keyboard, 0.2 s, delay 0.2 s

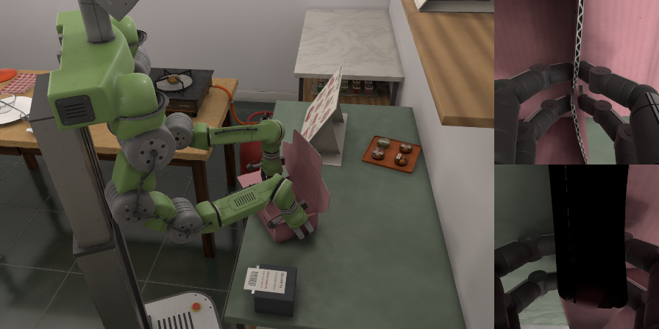R 149 1087 1047, 36 91 19, -39 -4 92, 6, tips 18 -12 127, 18 10 124, -18 10 126, -18 -12 128. L 49 1056 1235, 0 100 0, -29 0 96, 0, tips 18 5 145, 18 -8 140, -18 -7 146, -18 8 147. Base. Camera 1098, -2 61 80, 100 4 0

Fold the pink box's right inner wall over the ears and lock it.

R> d1 s1 l4 z6 thumb 0 -4 2 index 0 5 2 middle 0 6 4 ring 0 -5 3
